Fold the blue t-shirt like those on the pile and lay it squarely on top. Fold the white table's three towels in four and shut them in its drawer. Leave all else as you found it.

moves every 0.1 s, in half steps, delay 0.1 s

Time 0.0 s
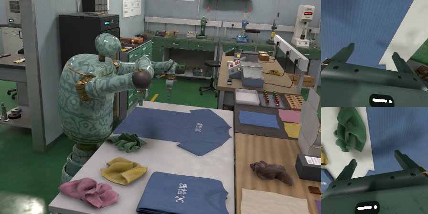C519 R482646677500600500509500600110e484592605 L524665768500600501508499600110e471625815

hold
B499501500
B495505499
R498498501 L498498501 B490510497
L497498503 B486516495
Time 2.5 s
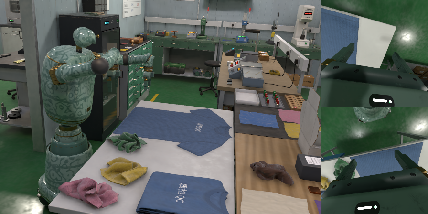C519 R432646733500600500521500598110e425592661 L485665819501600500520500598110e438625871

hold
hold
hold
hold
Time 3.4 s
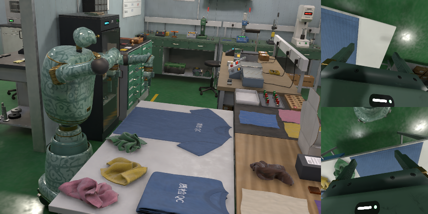C519 R432646733500600500521500598110e425592661 L485665819500600501520499598110e438625872

B498512493
B498516490
B497519488
B497522486
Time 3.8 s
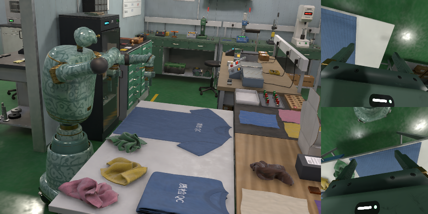C519 R432646736500600500523500597110e424592665 L487665821500600501523499597110e440625875

B496526485
B496529483
B495532480
B495535478
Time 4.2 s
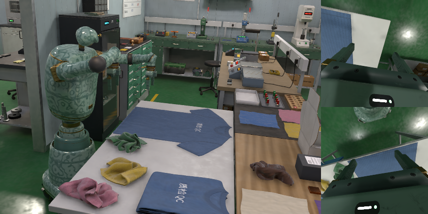C519 R431646744500600500528500596110e420592672 L490665826500600500527499596110e446625881

B494539476
B494542475
B494544473
B494546472
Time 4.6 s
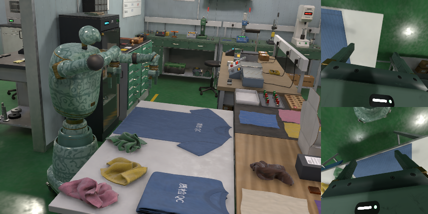C519 R431646755500600500535500594110e415592683 L496665832501600500534499594110e455625890

B494548470
B493551469
B493553468
B493554467
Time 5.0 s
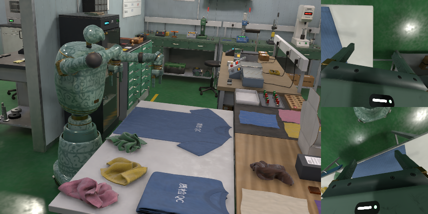C519 R432646768500600500543500590110e410592698 L503665840501600500542499591110e468625901

B493555466
B492557465
B492558465
B492559464
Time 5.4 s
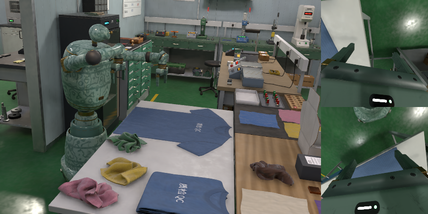C519 R435646783500600500552500586110e405592716 L513665847501600500551499586110e483625912

B493560464
B493560464
B492560464
B492560463
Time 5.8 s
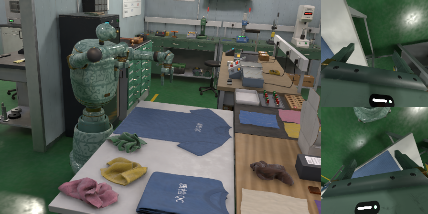C519 R439646799500600500560500580110e403592735 L523665855501600500560499580110e501625922

B492559463
B493558464
B493558465
B493557466
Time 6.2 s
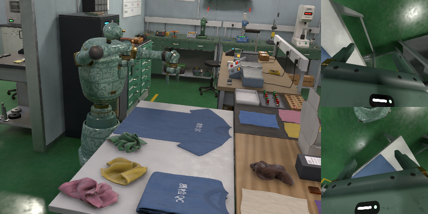C519 R445646814500600500568500573110e402592754 L535665861501600500568499574110e519625930

B492556466
B493554467
B493552468
B493550470
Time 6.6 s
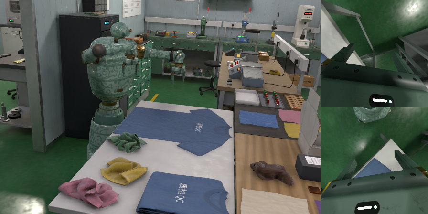C519 R452646828500600500575500566110e403592773 L546665866501600500575499567110e537625936

B493548471
B494546472
B494543473
B495541475
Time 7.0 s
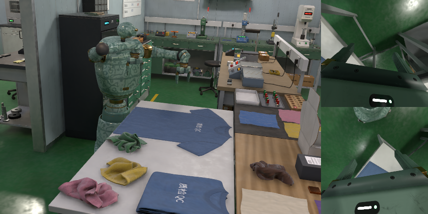C519 R459646839500600500580500559110e406592789 L556665869501600500580499560110e553625939

B495538477
B495535479
B495532480
B496529482
